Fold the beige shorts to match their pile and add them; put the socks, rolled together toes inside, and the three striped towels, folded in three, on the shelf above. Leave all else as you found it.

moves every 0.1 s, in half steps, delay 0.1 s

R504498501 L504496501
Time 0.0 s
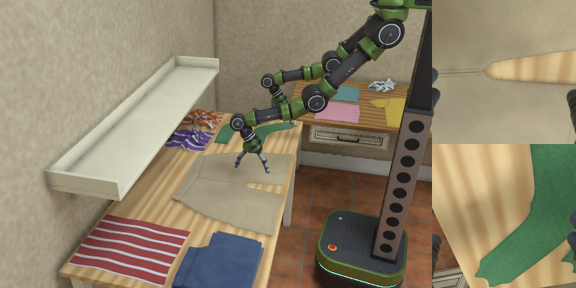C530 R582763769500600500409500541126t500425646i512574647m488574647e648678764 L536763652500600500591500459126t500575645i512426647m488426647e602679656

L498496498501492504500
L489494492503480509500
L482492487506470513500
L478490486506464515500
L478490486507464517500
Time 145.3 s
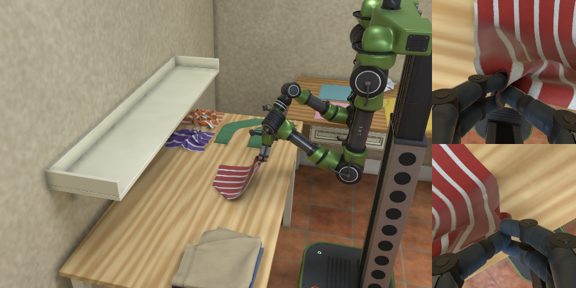C530 R562740680484599505571508570000t500498641i512504643m488503643e663720688 L548739632483598504519499598000t500506642i512494644m488494645e627720582

R540538490498500498500 L540536488501500496500
R540536490499500496500 L542536488
R542536488 L542536488498500498500
R542536488 L542536488498500498500
R540534488500500498500 L540534488498500498500
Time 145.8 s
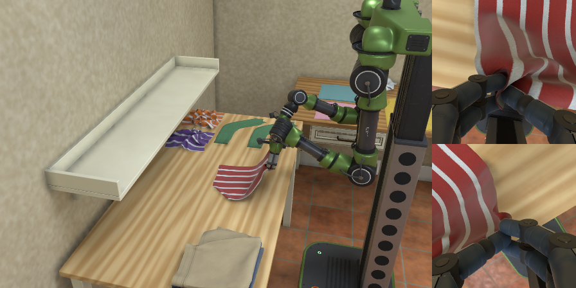C530 R571748678486599504571507570000t500498641i512504643m488503643e674718688 L557748629485599504519499598000t500506642i512494644m488494645e637719578

R528524492 L528524492500500498500
hold
L504502499
hold
hold
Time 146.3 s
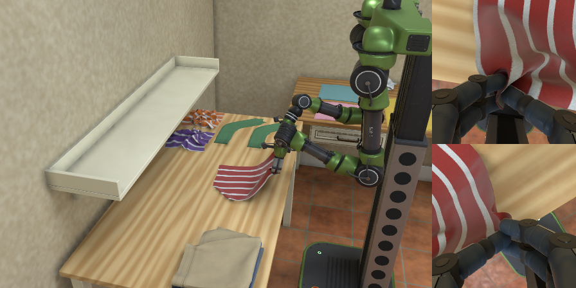C530 R574751677486599504572507569000t500498641i512504643m488503643e678718688 L560751628486599504519499598000t500506642i512494644m488495645e641719576

hold
hold
hold
R483476505 L483476505500502502500
R464454513500498502500 L462456510
R447438516499498504500i500488494 L447440514499502504500
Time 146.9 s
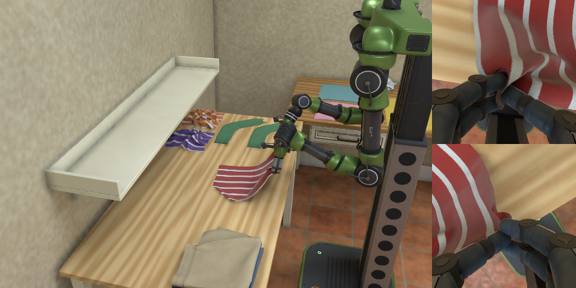C530 R573749677486599504571507570000t500498641i512504643m488503643e674718688 L559749629486599504520499598000t500505642i512494644m488495645e638719578

R445436518501500504500 L443438514499504504500
R445436518501500504500 L445436514501504504500
R447436516501500504500 L447434514501504504500
R449436516501500504500 L448434512
R449434516501500504500 L447434514499502504500
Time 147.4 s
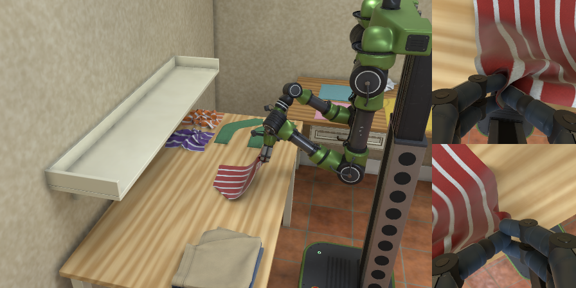C530 R560735681483598504571509570000t500498641i512504643m488503643e657720688 L546735632483598505522499598000t500506642i512494644m488495645e621719585

R447434516501500504500 L447436514499504504500
R445436518501500504500 L447436514501504506500
R445438518501500506500 L445438514501504506500
R445440516503500509500 L443440516501504508500
R445442516503500509500 L443442516500506510500
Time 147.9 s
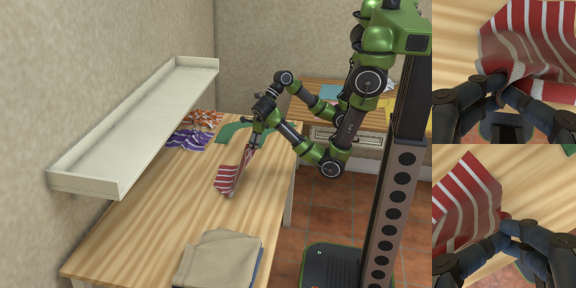C530 R547721685480598505570511570000t500498641i512504643m488503643e640718689 L533721636479598506525499597000t500506642i512494644m488494645e604716591

R443444517503500509500 L443444516500506510500
R443444517502500510500 L443444516500506510500
R443444517502500510500 L441444517500504510500
R443442517504500511500 L443442517500504510500
R443442517505500509500 L443442516502504510500
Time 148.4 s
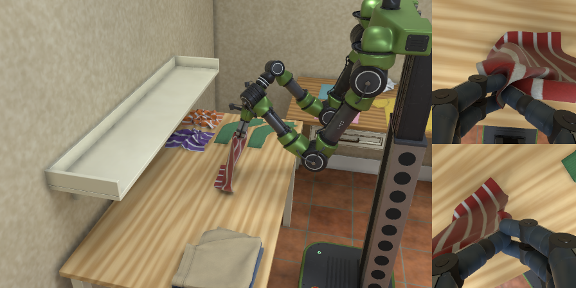C530 R535710689473596507570514570000t500498641i512504643m488503643e628714691 L521710639473596507528501596000t500506642i512494644m488494645e592712595

R443442516502500510500 L443442516502506510500
R443444516502500510500 L443444516500506510500
R443444517502500510500 L443444516500506510500
R443442517502500510500 L443444516500506510500
R443442517502500510500 L443442516500506512500
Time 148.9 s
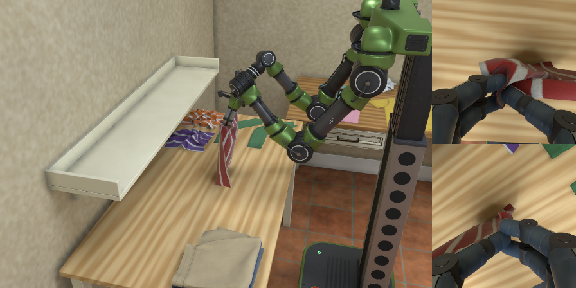C530 R521697692467594509569517571000t500498641i512504643m488503643e614708693 L507697643467594509532502595000t500506642i512494644m488494645e579704600

R445444518503500509500 L443444516500506512500
R449458516503500509500 L447458514500506510500
R453472513503500509500 L453472513501506508500
R458484512503500509500 L458482512499506508500
R460486512503500509500 L460486512499506508500
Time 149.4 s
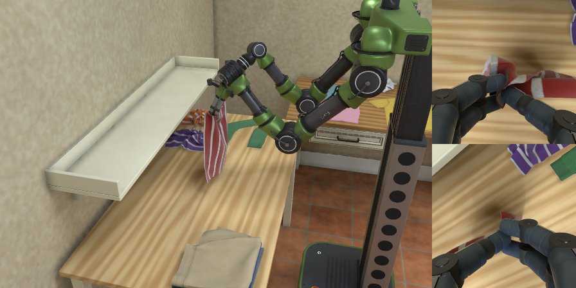C530 R507687696460591511567521571000t500498641i512504643m488503643e602700695 L493687647460591511537505593000t500506642i512494644m488494645e567694604

R459486514503500509500 L458486512498506510500
R457486514503500507500 L458486512498508510500
R457486514503500507500 L458486512499508508500
R458486512503500507500 L458486512499506508500
R458486512501500508500 L458486512499506508500
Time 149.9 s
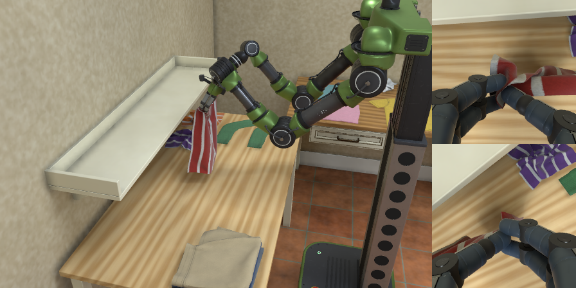C530 R498684699456589513566522572000t500498641i512504643m488503643e598697696 L484684650456589512541508591000t500506642i512494644m488494645e563690605

R462486512501500508500 L462486510499506508500
R474490508 L475490506
L490494502499502504500
hold
hold
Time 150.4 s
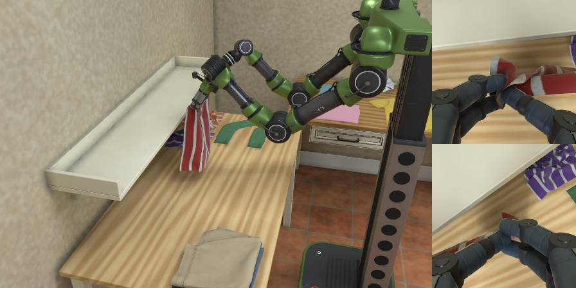C530 R490682701453587513565525572000t500498641i512504643m488503643e594693697 L476682652453587513544510589000t500506642i512494644m488494645e559686606

hold
hold
hold
hold
hold
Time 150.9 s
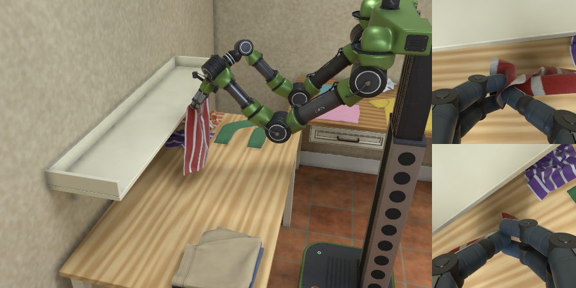C530 R490682701452587513565525572000t500498641i512504643m488503643e594693697 L476682652452587513544511589000t500506642i512494644m488494645e559686606

hold
hold
hold
hold
hold
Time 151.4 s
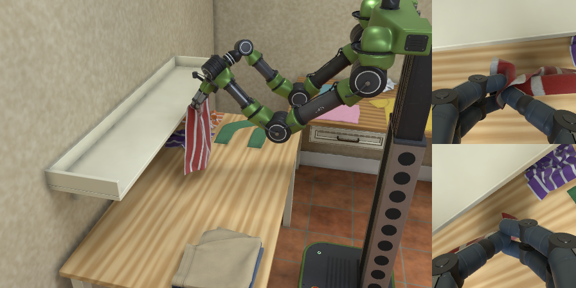C530 R490682701452587513565525572000t500498641i512504643m488503643e594694697 L476682652452587513544511589000t500506642i512494644m488494645e559686606

hold
hold
hold
hold
hold
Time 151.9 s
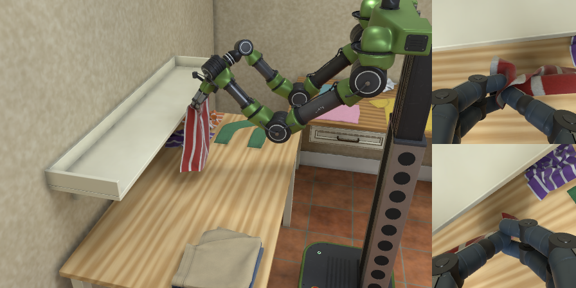C530 R490682701452587513565525572000t500498641i512504643m488503643e594694697 L476682652452587513544511589000t500506642i512494644m488494645e559686606

hold
hold
R508510499 L509512497
R514524498500500498500 L515524496500500498500
R521534497501500496500 L519534495499500496500
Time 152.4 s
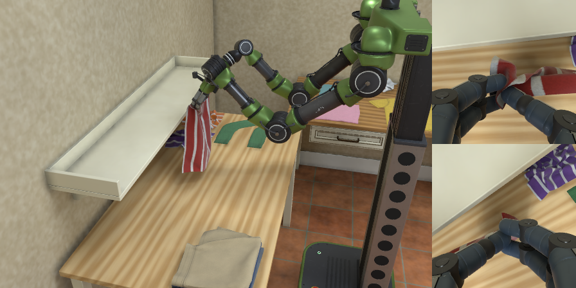C530 R491683701452587513565525572000t500498641i512504643m488503643e595695697 L477683652452587513544511589000t500506642i512494644m488494645e560687606

R523534495 L521534495
R521534495500500498500 L521534495
R523534495499500496500 L523534493501500496500
R534530491499500496500 L534530489499500496500
R547526487499500494500 L545526487499500494500
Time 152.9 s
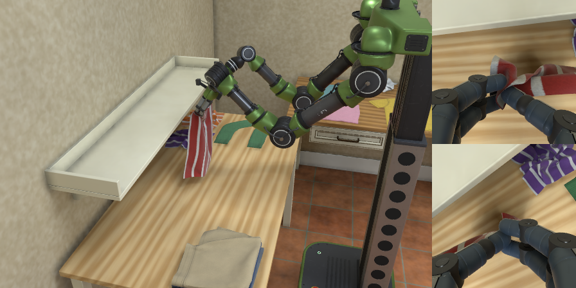C530 R494691700454588513566523572000t500498641i512504643m488503643e600698696 L480691651454588513544510589000t500506642i512494644m488494645e564691605

R555522484499500494500 L555522484499498494500
R559520485499500494500 L557522483499498494500
R559520485497500493500 L559522483499498494500
R559522485497500493500 L557522483499498492500
R557522484499500494500 L557522484499498492500
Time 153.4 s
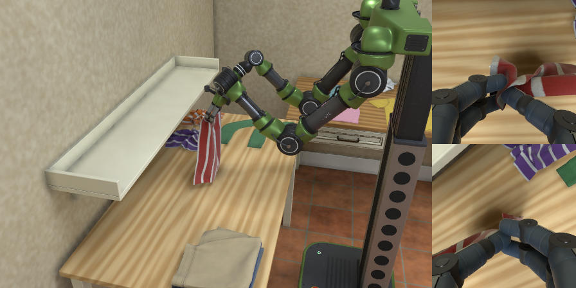C530 R507697697459590512567521571000t500498641i512504643m488503643e609705694 L493697647459590512544508590000t500506642i512494644m488494645e573700602

R557522484499500492500 L557522484499498492500
R557522484499500492500 L557522484497498493500
R557522484497500493500 L557522483499498494500
R555528486497500493500 L555526484499498494500
R550532488499500494500 L551532486499498494500
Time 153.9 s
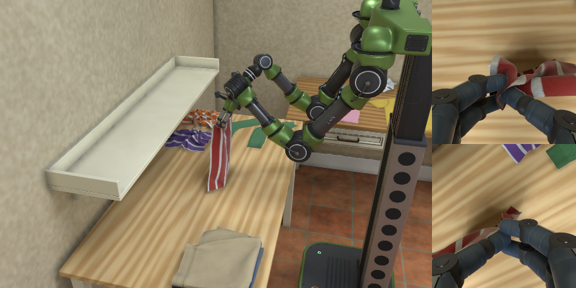C530 R519702693463592510568519571000t500498641i512504643m488503643e618711692 L505702644463592511542506590000t500506642i512494644m488494645e582706599

R549534487499500494500 L547534487499496494500
R547536487499500494500 L547536485499496492500
R547536487497500493500 L547536485499496492500
R547536487497500491500 L547536485499496494500
R549536487 L547536487499496494500
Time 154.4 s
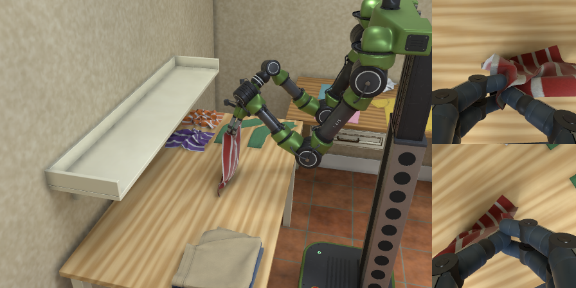C530 R529710690467594509569517571000t500498641i512504643m488503643e627714691 L515710641468594510541505591000t500506642i512494644m488494645e589710596

R549536487499500494500 L547536487499496494500
R549536487499500494500 L547536487499496494500
R547536487499500494500 L547536487499496494500
R546536489499500494500 L547536487499496494500
R546536489499500494500 L547536487499496492500
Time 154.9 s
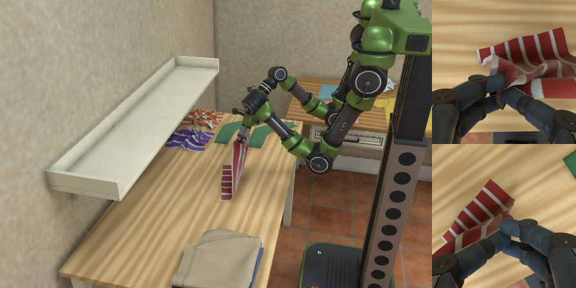C530 R540719687472596508570514570000t500498641i512504643m488503643e640718689 L526719638472596508538503593000t500506642i512494644m488494645e602716592

R547538487499500494500 L547536485
R547538487497500493500 L547536485499496494500
R547538487497500493500 L547538487499496494500
R544536489499500494500 L544538489499496494500
R542538488499500494500 L542538488499496494500
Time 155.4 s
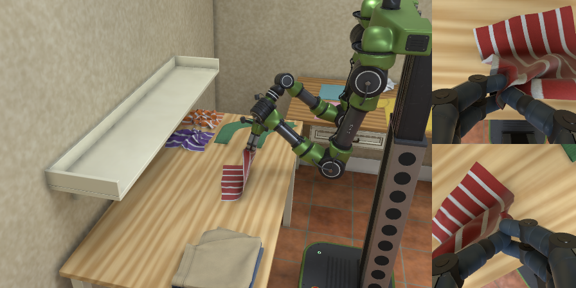C530 R549727685477597506570512570000t500498641i512504644m488503643e649719689 L535727635476597507535502594000t500506642i512494644m488495645e611718589

R542538490 L540538488
R542538490499500496500 L540540488499496496500
R542538490499500496500 L542540488499496496500
R540538488499500496500 L542538488499496496500
R542540488499500496500 L540538488499496496500
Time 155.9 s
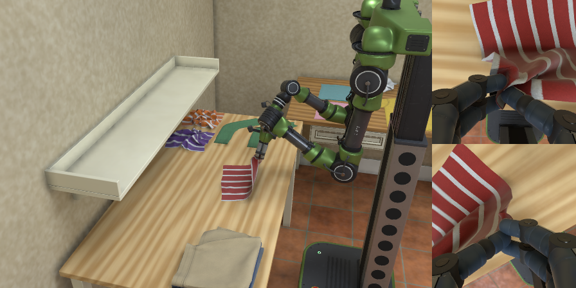C530 R558735682480598506571510570000t500498641i512504644m488503643e660720688 L544736633480598505532501595000t500506642i512494644m488495645e621719584

R542540488499500496500 L540538488501496496500
R542538488499500496500 L540538488501496494500
R540538490499500496500 L543538486
R540538490499500494500 L543538486499496496500
R542538490 L542538488499496496500
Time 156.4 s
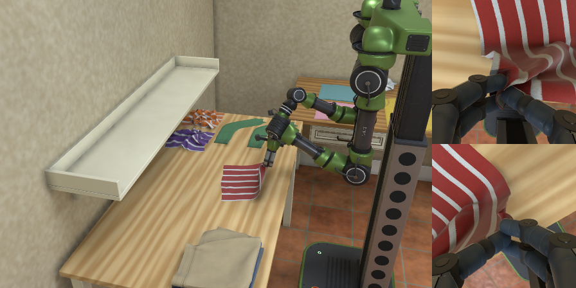C530 R568745679484599505571508570000t500498641i512504644m488503643e672719688 L554745630484599505530500596000t500506642i512494644m488495645e634719579

R540536490499500496500 L538536490499496496500
R528526492 L528526492
R515512496
hold
hold
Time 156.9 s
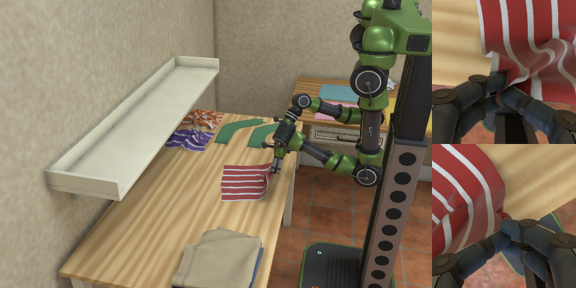C530 R574751678486599504571507570000t500498641i512504644m488503643e678718688 L560751628486599504528500596000t500506642i512494644m488495645e640719577

L500500498500500498500
hold
hold
hold
hold
R503502507501496496500 L512502504498494498500
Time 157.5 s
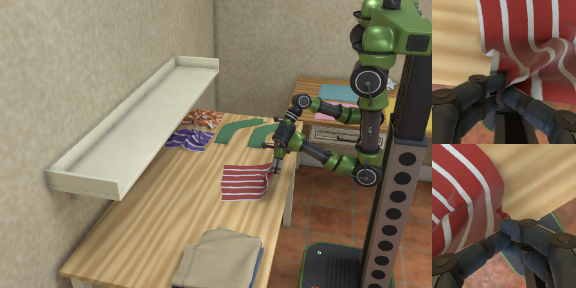C530 R574751678487599504571507570000t500498641i512504644m488503643e678718688 L560751628487599504528500596000t500506642i512494644m488495645e640719577

R504506513499492494500 L521506509499490496500
R503510517499490492500 L528508512499486492500
R503510519497490491500 L530510515499486492500
R503510519499492492500 L532510515497484491500
R505510519499492492500 L530510515497484491500
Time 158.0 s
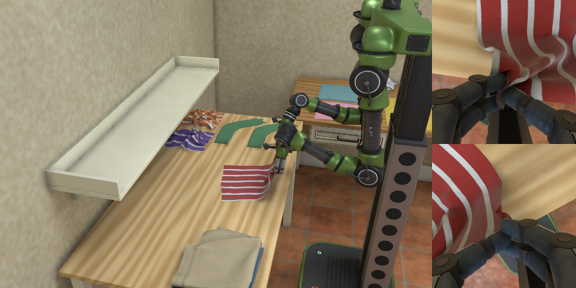C530 R575753681491600502567504574000t500498641i512504644m488503643e675718687 L565753630491600502519500598000t500505642i512494644m488495645e642718575

R505510517499492492500 L530510513499484492500
R503510519497490491500 L530510513499486492500
R503510519497490491500 L530510513499486492500
R503510517499490492500 L528508512499486492500
R502506512499494494500 L521506509499490494500
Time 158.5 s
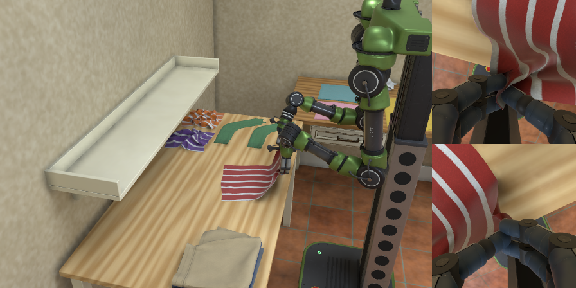C530 R575755684497600500563501578000t500498641i512504644m488503643e671719686 L571755633497600500509500600000t500505642i512494644m488495645e643718573

R503502507
hold
hold
hold
R490502500501496494500 L490502500501500494500
R475504502502492490500 L479506503502498490500
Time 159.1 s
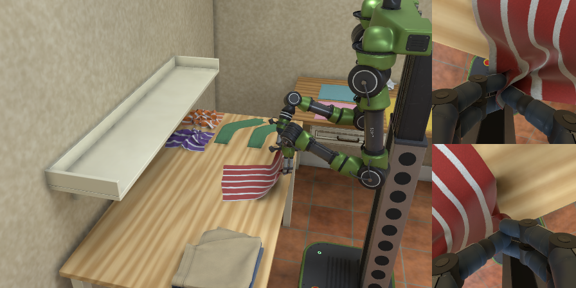C530 R576756686500600500561500579000t500498641i512504643m488503643e670719686 L573756635500600500504500600000t500506642i512494644m488495645e644718572

R463506504500490486500 L469508505500498486500
R463508506500488486500 L467510505500498486500
R463508506498488486500 L467508505500498486500
R465508505500488486500 L469508503500496486500
R467514503500492486500 L471512502500498486500
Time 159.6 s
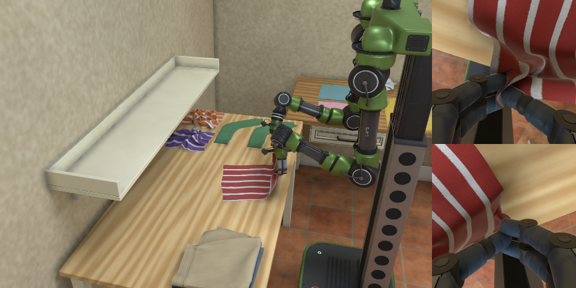C530 R569758687510600500554495584000t500499641i512504643m488503643e657720688 L567758636510600500503499600000t500505642i512494644m488495644e636719577

R469520501500496486500 L470520499500498486500
R469524501500500486500 L470524499498500486500
R469524501500500486500 L468524499498500486500
R469524501500500488500 L467524501500500488500
R469524501500500488500 L470524499500500488500
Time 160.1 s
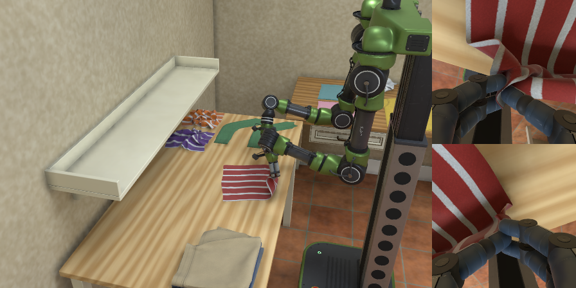C530 R562763687521598501550489586000t500499641i512504643m488503643e643718690 L560763636521598500502500600000t500505642i512494644m488495644e626720583

R470524499500500488500 L470524499500500488500
R470524499500500486500 L470524499500500486500
R472526500500500486500 L472528500500500486500
R471528502500500488500t500514492 L474528500500500486500
R474528500500500488500 L474530500500500488500
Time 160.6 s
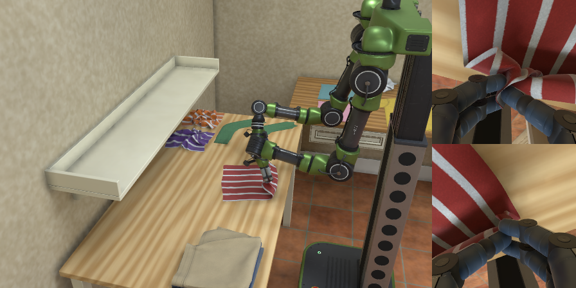C530 R554769687533594500549483586000t500499641i512503643m488503643e629715692 L553769636533594500502499600000t500505642i512494644m488495644e614719587

R476528500500500488500 L474528500500500488500
R476528500500500488500 L476530498500500488500
R475530502500500488500 L476528498500500486500
R473530502500500488500 L476530498498500488500
R476528500500500488500 L476528500498500488500
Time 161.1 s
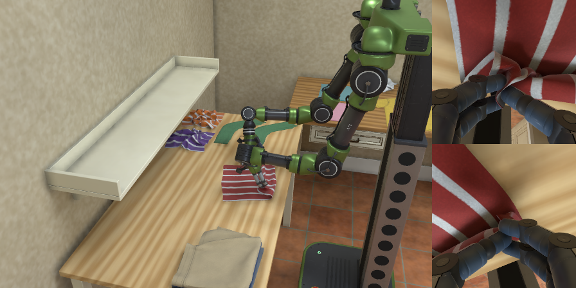C530 R548776688543590500547478586000t500499641i512503643m488503643e616710693 L547776636543590500502499600000t500505642i512494644m488495644e603716591

R484518500499500492500 L484518500499500492500
hold
hold
hold
R510490502500500502500 L514488500499500504500
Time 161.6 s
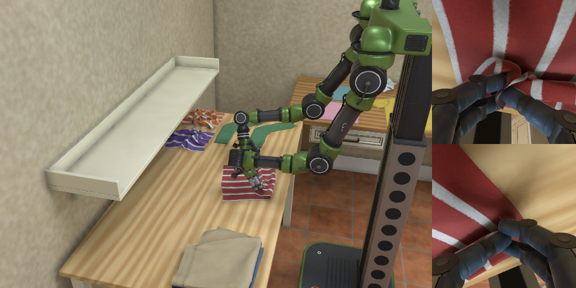C530 R545779688547588500545476586000t500499641i512503643m488503643e611707693 L544779636547588500502500600000t500505642i512494644m488495644e599715592

R514484502499500504500 L524480500499498504500
R520478501501500506500 L534472501499498506500
R522476499501500506500 L536470502499498506500
R522476499499500506500 L538470502497498506500
R522476501499500506500 L536470500497498506500
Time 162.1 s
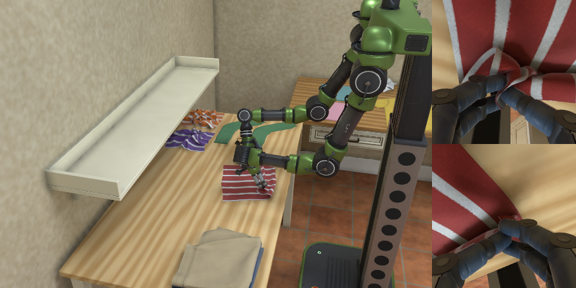C530 R548776688544590500546478586000t500499641i512503643m488503643e618710693 L550774637544590500500500600000t500505642i512494644m488495644e608717589

R522476501499500506500 L535470499497498506500
R522478499499500506500i500488494m500488494 L534470501499498506500
R527478498499500504500 L536474502499496504500
R529480498499500504500t500493505i500503503m500503503 L534478501499496504500
R522486499t500495505i500501503m500501503 L524488500
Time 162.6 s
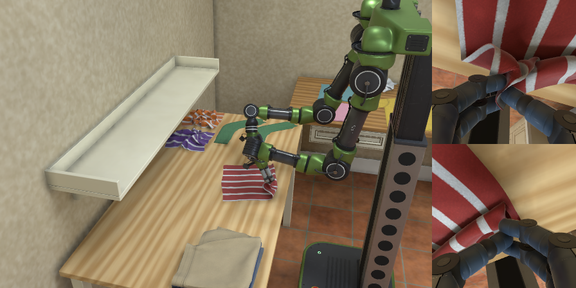C530 R553771688540592499547480586000t500500640i512503644m488503644e626714692 L557768637540592499498502600000t500505642i512494644m488495644e616719587

L512494500
Rt500504498i500495498m500494498
Rt500513493i500488494m500487494
Rt500507497i500493497m500492497
Rt500500501i500499500m500499500
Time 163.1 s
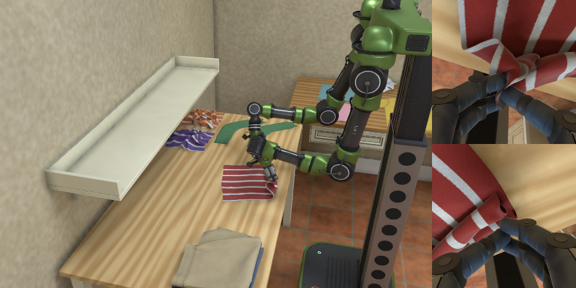C530 R555770688539592499548481586000t500499643i512503645m488503646e627714692 L559767637539592499497502600000t500505642i512494644m488495644e618719586

Rt500498501
Ri500499500m500500499
hold
Rm500499499
hold
R500496502500502502500t500498501i500500499m500501500 L502502500498498498500
